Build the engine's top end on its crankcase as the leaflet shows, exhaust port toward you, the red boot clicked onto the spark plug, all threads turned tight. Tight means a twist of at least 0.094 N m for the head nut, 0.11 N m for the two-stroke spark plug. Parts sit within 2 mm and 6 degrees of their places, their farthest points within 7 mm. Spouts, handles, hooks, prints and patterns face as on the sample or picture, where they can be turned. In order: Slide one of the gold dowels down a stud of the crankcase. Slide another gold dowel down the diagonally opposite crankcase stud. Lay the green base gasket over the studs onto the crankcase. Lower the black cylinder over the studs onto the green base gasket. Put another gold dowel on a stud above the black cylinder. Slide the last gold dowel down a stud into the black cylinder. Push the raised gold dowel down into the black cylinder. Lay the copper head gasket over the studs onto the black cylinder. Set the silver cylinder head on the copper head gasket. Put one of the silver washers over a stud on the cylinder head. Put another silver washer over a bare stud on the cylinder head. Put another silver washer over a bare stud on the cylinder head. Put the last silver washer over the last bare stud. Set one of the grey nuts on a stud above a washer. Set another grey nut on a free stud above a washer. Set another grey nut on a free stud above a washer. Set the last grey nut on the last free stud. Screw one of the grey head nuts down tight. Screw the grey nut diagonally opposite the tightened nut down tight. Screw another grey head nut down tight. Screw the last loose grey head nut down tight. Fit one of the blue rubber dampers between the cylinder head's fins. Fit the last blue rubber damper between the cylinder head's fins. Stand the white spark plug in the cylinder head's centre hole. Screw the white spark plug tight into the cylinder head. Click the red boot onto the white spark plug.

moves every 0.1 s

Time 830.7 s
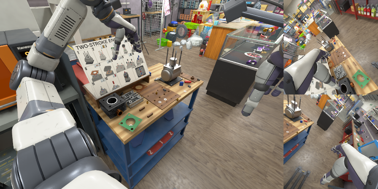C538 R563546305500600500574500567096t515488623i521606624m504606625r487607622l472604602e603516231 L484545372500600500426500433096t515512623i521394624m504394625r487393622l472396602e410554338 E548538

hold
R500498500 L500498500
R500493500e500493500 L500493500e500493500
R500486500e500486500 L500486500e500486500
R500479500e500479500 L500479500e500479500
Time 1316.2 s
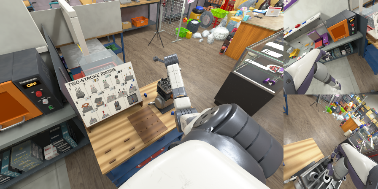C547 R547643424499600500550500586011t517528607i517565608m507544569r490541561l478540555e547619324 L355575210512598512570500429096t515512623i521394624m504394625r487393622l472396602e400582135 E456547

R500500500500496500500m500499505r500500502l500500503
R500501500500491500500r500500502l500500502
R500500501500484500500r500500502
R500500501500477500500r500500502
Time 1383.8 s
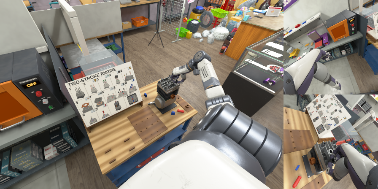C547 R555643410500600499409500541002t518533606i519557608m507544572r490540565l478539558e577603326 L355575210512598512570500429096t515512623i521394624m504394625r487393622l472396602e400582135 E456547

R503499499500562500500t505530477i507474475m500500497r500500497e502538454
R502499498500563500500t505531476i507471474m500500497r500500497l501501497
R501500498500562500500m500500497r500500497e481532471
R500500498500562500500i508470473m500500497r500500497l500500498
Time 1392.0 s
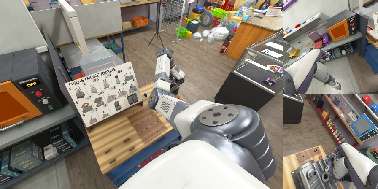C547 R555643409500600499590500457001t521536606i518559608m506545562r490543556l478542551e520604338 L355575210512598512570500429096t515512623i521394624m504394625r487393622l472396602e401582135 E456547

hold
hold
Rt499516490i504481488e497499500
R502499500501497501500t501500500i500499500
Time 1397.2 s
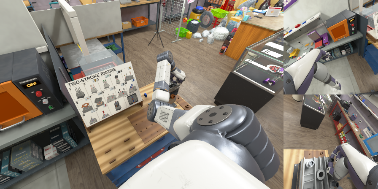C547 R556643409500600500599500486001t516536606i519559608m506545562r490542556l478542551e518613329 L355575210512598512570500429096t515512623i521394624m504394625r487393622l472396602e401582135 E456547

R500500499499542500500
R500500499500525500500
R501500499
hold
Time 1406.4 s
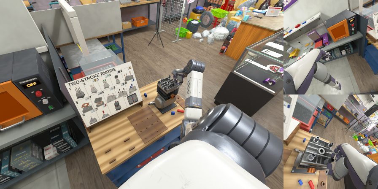C546 R556643410501600500475500597010t518529607i518565608m507543574r490540566l479539559e554624314 L355575210512598512570500429096t515512623i521394624m504394625r487393622l472396602e400582135 E456547

R499500501500437502500e536467531
R499499501500437502500
R498499501500438501500
R498499501500439501500
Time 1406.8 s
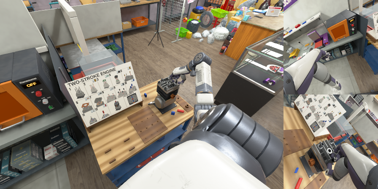C546 R555643410500600500407500538010t518529607i518565608m507543574r490540566l479539559e566610327 L355575210512598512570500429096t515512623i521394624m504394625r487393622l472396602e400582135 E456547

R499500500500447501500
R501499499500458501500
R501499499500475500500
hold
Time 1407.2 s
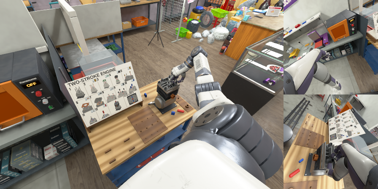C547 R555643410499600500402499481010t518529607i518565608m507543574r490540566l479539559e566594340 L355575210512598512570500429096t515512623i521394624m504394625r487393622l472396602e400582135 E456547

hold
R501500500500500500500
hold
R500500500
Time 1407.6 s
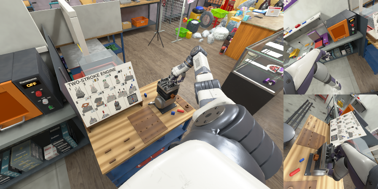C546 R555643410499600500402499479010t518529607i518565608m507543574r490540566l479539559e565593341 L355575210512598512570500429096t515512623i521394624m504394625r487393622l472396602e400582135 E456547

Rt500505500i500495500
R500500500500501500500
R500500500500502500500i501495500
R500500500500502500500t500498499i501495500
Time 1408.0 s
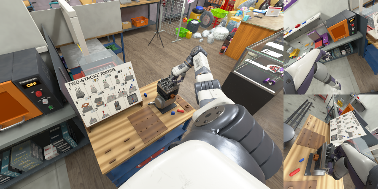C546 R555643410499600500402499480004t518533607i518560608m507543574r490540566l479539559e566594340 L355575210512598512570500429096t515512623i521394624m504394625r487393622l472396602e400582135 E456547

R499500500500509500500t500503497i501494497r500500499
R500500500500521500500t502517490i503484489m500500498r500500497l500500498
R501501500500537500500t503524486i504480485m500500497e505538470
R502500500500550500500m500500497r500500497l501500497
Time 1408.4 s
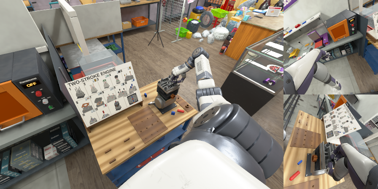C547 R555643410500600500400500498003t518533606i519558608m507543573r490540564l479539558e568601334 L355575210512598512570500429096t515512623i521394624m504394625r487393622l472396602e401582135 E456547

R502500500499559500500t503521488i504481487m500500497r500500497
R502500500499562500500t504524485i505478484m500500497r500500497l501501498e484546457
R502501499499563500500t505526482i506475481m500500497r500500497l500500498
R502501499500562500500t505529479i507473478m500500497r500500497l500500498
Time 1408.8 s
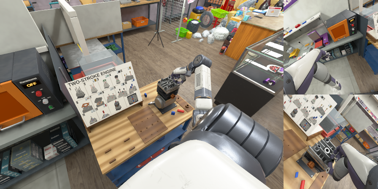C546 R556643410499600500433500574002t517534606i518559608m507544568r490540561l479540555e563619319 L355575210512598512571500429096t515512623i521394624m504394625r487393622l472396602e401582135 E456547

R502501499500562500500t506531476i508471475m500500497l500500498e461527476
R501501498499561500500m500500497r500501497l500501498
R501501499499562500500t505530476i508471474m500500497l500501498
R500501499499562500500i508470473m500501498
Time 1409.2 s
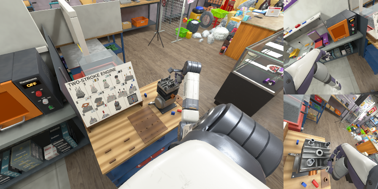C546 R557643410499600500508500600001t521536607i518560608m507544564r490541557l479540552e547627311 L355575210512598512570500429096t515512623i521394624m504394625r487393622l472396602e400582135 E456547

R499501499499562500500
R498501500498562500500t501527478m500501499r499501499l500501499
R498500501498563500500
R499500501498562500500
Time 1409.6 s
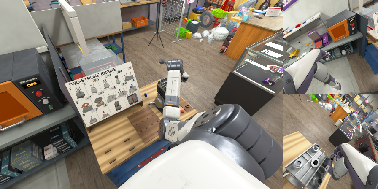C546 R557643409499600500572501569001t522537606i518560608m507545563r490541557l478541551e528625317 L355575210512598512570500429096t515512623i521394624m504394625r487393622l472396602e401582135 E456547

R499501501499562500500t500527477r500502499
R499500501499562500500
R500500501498557500500
R501500501498549500500
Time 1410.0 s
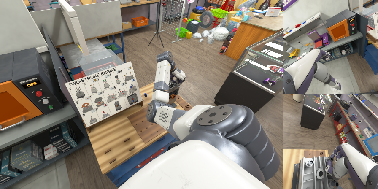C546 R556643409499600501599501487001t521537606i518560608m507545563r490543556l478542551e518612331 L355575210512598512570500429096t515512623i521394624m504394625r487393622l472396602e401582135 E456547

R501500501499534500500
hold
R503500500499506501500
R503500500
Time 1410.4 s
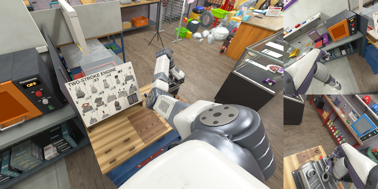C546 R555643409500600500591500458001t521537606i518560608m507545563r490543556l478542551e517604338 L355575210512598512570500429096t515512623i521394624m504394625r487393622l472396602e401582135 E456547

hold
R501500500500500500500
hold
hold
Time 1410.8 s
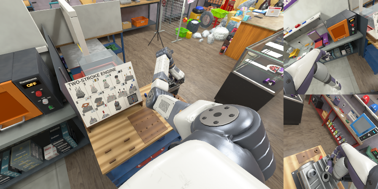C547 R555643409501600500590499457001t521537606i518560608m507545563r490543556l478542551e517604338 L355575210512598512570500429096t515512623i521394624m504394625r487393622l472396602e401582135 E456547

hold
R502500500500499501500t501524482i507472477
R503500500500496502500t499511494i503486493
R504500500499484502500t500499500i500501500
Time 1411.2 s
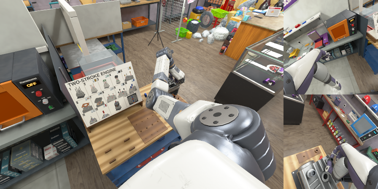C546 R556643409500600501591500459001t521536607i521559608m507545563r490543556l478542551e517604338 L355575210512598512570500429096t515512623i521394624m504394625r487393622l472396602e401582135 E456547

R504500501499470501500t500498500i499503500
R503501501500455501500t500496499i497506500
R502501500500444501500t499494501i498506500m500499504r500498504l500499503
R501500500500438500500t497495501i499503500m500499506
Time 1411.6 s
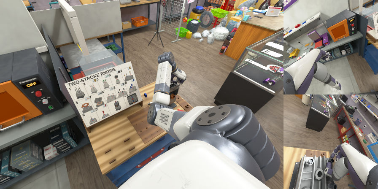C547 R556643409499600500598501517010t521530607i517565608m507544565r490542558l478541552e518615327 L355575210512598512570500429096t515512623i521394624m504394625r487393622l472396602e400582135 E456547

R500499500500436500500t496496500m500500507r500498507l501498506
R500500501501437500500t497500499m500500506e534527468
R501500502501437500500t499501499m500500505r500500504l500500503
R501500503501437500500r500500502l500500502
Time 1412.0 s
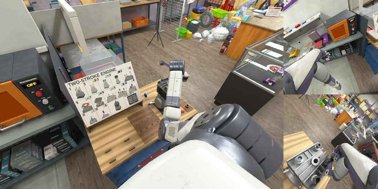C546 R557643409500600500555501584011t517529606i517565608m507544573r490541564l478540557e530626315 L355575210512598512570500429096t515512623i521394624m504394625r487393622l472396602e401582135 E456547

R500500502500436500500t500501500m500500502r500500502
R499500502500437501500r500500502
R499499502501436501500l501500501
R499500502501436501500
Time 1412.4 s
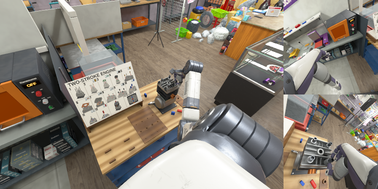C546 R556643410501600500476500597010t517529607i517565608m507544574r490541566l479539559e549626313 L355575210512598512570500429096t515512623i521394624m504394625r487393622l472396602e400582135 E456547

R499500502500436501500e544474522
R498500501500437501500
R497499501500437502500
R497499501500437502500
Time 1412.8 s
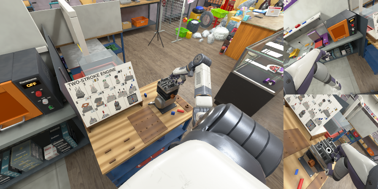C546 R556643410501600500418501557010t517529607i517565608m507544574r490541566l479539559e564615322 L355575210512598512570500429096t515512623i521394624m504394625r487393622l472396602e400582135 E456547

R498499501500438501500
R500499500500446501500
R501498499500457501500
R501498498500475501500
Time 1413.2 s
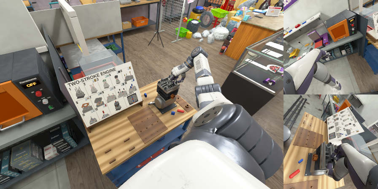C547 R555643410500600500401500484010t517529607i517565608m507544574r490541566l479539559e566597338 L355575210512598512570500429096t515512623i521394624m504394625r487393622l472396602e400582135 E456547

hold
hold
hold
hold
Rt500505500i501494500
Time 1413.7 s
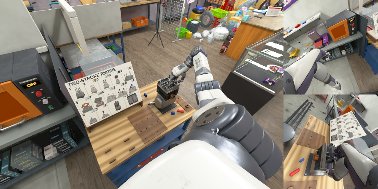C546 R555643410499600500402499480010t517529607i517565608m507544574r490541566l479539559e566594340 L355575210512598512570500429096t515512623i521394624m504394625r487393622l472396602e400582135 E456547

R500500501500501500500
R500500500500502500500i501494500
R500500500500504500500t500497500i501494500
R500500500500515500500t500503497i501493496
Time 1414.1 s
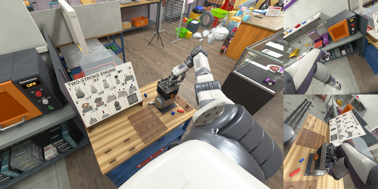C546 R555643410499600500402499482004t517532607i518559609m507544574r490541566l479539559e566595340 L355575210512598512570500429096t515512623i521394624m504394625r487393622l472396602e400582135 E456547

R500501501499528500500t502517490i503483488m500500498r500500497l500500498e504529477
R501501500499544500500t504528482i506477480m500500497
R502500500500555500500t505528481i506476479m500500497r500500497l501500497
R502500500500561500500t506530478i506474476m500500497r500500497e488548455
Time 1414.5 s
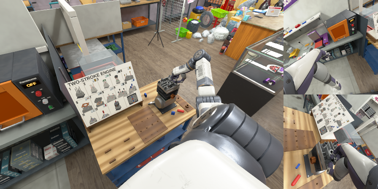C547 R555643410500600500405500532002t516534606i519557608m507544571r490541563l479539557e567608328 L355574210512598512570500429096t515512623i521394624m504394625r487393622l472396602e400581135 E456547

R502500499500562500500m500500497l501501498
R502500499499562500500m500500497r500500497l500500498e470537466
R501500498499563500500m500500497l500500498
R501500498499562500500m500500497r500500497l500500498
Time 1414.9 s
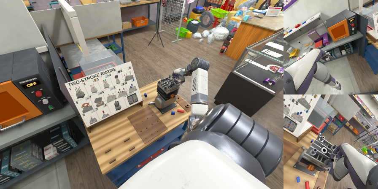C547 R556643410499600499459500591001t516535606i519559608m507544567r490540560l479540554e557623315 L355575210512598512570500429096t515512623i521394624m504394625r487393622l472396602e401582135 E456547

R501500498500561499500e452516488
R500500498499562499500t506527478m500500497r500501497l500501498
R500500498499562499500
R499500499499562500500
